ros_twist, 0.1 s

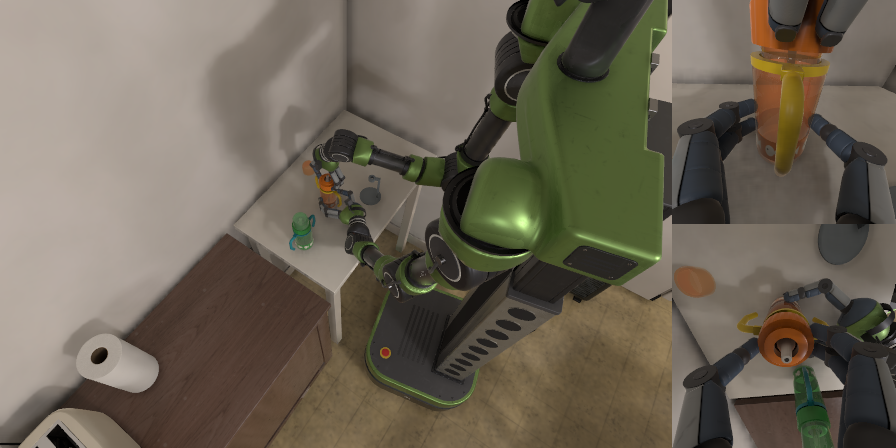R 527 -165 940, 1 0 -100, -97 26 -1, 51, tips 0 -33 145, 12 35 147, -12 35 146. L 517 -162 850, 90 -42 -12, -42 -91 0, 55, tips 0 36 145, 12 -37 146, -12 -36 147. Camera 158 570 2048, 21 -46 -86, -92 -39 -2

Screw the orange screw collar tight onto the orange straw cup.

right_twist: {linear: {x: 0.000, y: 0.000, z: 0.000}, angular: {x: 0.00, y: 0.00, z: 0.00}}
right_gripper: {position: 0.036}
right_thumb: {thumb_x: 0.000, thumb_y: 0.000, thumb_z: 0.000}
right_index: {index_x: 0.000, index_y: 0.000, index_z: 0.000}
right_middle: {middle_x: 0.000, middle_y: 0.000, middle_z: 0.000}
left_twist: {linear: {x: 0.000, y: 0.000, z: 0.000}, angular: {x: 0.00, y: 0.00, z: 0.00}}
left_gripper: {position: 0.040}
left_thumb: {thumb_x: 0.000, thumb_y: 0.000, thumb_z: 0.000}
left_index: {index_x: 0.000, index_y: 0.000, index_z: 0.000}
left_middle: {middle_x: 0.000, middle_y: 0.000, middle_z: 0.000}
